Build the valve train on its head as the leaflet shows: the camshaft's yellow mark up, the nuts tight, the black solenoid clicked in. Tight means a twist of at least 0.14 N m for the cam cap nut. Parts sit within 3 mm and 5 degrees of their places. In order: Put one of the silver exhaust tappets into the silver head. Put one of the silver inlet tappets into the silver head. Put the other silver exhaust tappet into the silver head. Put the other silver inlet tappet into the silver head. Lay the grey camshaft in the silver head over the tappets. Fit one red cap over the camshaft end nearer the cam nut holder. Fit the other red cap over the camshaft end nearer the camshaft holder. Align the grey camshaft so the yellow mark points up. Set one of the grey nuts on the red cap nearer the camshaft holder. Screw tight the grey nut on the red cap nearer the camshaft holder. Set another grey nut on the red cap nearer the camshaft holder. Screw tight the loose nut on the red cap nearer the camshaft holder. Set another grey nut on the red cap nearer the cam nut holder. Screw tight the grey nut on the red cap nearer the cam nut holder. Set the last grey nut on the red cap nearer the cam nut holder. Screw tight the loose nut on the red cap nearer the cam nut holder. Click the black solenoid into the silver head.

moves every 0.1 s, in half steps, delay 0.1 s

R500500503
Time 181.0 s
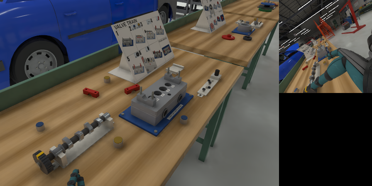C534 R461589307460521589591505540081t513490603i518589604m503590605e532561260

R500496503
R500484503e500486500
R501468502e500468500
R501452502e500452500
R501440502e501444502
R501432504e502442503
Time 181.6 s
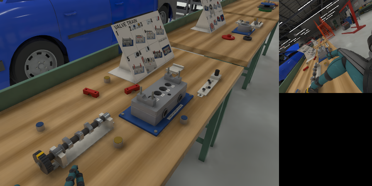C534 R461584307460521589591505540081t513490603i518589604m503590605e532557260

R501436504e501442502
R500438503e501442502
R500442503e500444500
R500444503e500444500
R500444503e500444500
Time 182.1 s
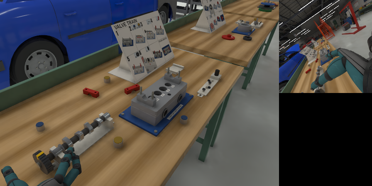C534 R461572307460521589591505540081t513490603i518589604m503590605e532545260

R500446503e500444500
R501444502e500444500
R501446502e500444500
R501452502e499446498
R500468503e498456497
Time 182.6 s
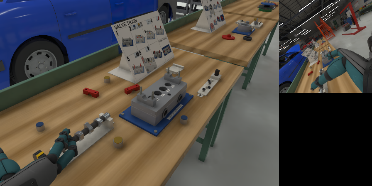C534 R461560307460521589591505540081t513490603i518589604m503590605e532534260

hold
hold
hold
hold
hold
Ri499500500m500496500
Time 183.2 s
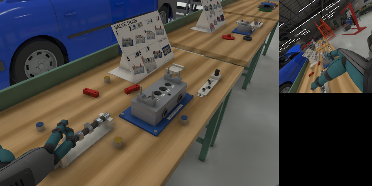C534 R461556307460521589591505540081t513490603i518589604m503590605e532528260

Ri498500500m500476497
Ri496500500m501455480
Ri496500500m501455466
Rm501472462
Rm501490476
hold
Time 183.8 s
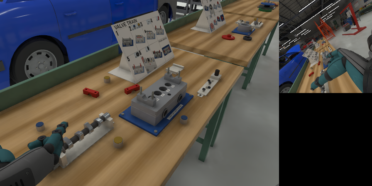C534 R461556307460521589591505540062t513490603i514588604m504539574e532528260

Rm500499496
R501498504t500502501i500498501
R498502511499496498500t500507501i500492501
R495508521499492496500t500512501i500488501
R488520538497482492500t500512501i500488500
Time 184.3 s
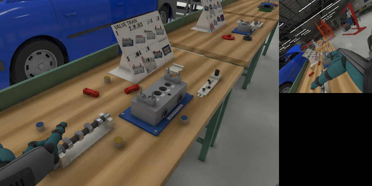C534 R461556307459521589591505541057t513491604i513585605m505536562e532528260

R481532553496474488500i500489500e515494511
R474544570497466485500t500506499i500496500e520502493
R472550581496460483500t500503498i500495500e522510472
R470552588496456481500t500507499e518514463
R468552589495454479500t500503500i500493499e509514461
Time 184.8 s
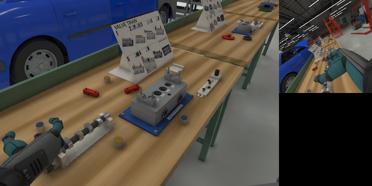C534 R457563317446526580583498556036t513505605i513570606m505536562e534528261

R469554591495454479500t499500500i500499500e497510472
R469554591495452479500t500501500i500499500e486504488
R468554592493452480500t500503500i499502500e477498509
R468556592493452480500t500503500e468490530
R468558592493454480500i500501500e462484554
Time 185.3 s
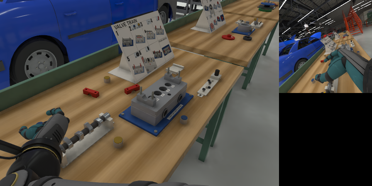C534 R449574335428537559560490580030t513509605i513567605m505536562e533529257

R468558592495454479500e465478584
R469558591495454479500e478476621
R468558592493454480500
R466556593493452480500
R464554594494452482500
